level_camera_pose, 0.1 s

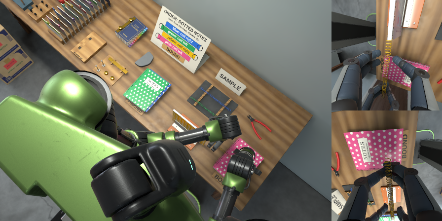R 297 1192 198, 0 100 0, -68 0 -74, 0, tips 0 -1 142, 12 1 145, -12 1 145. L 205 1169 279, -25 94 -23, 64 34 69, 26, tips 0 22 146, 12 -21 146, -12 -21 146. Base. Camera 1336, -1 94 35, 100 1 0
R574798299500600500432500426000t500500500i500500500m500500500 L551792320475594477564534569026t500500500i500500500m500500500 B500500500

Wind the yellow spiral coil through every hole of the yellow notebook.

Rt500516490i500485492m500485492 L551792319501600505568495573025
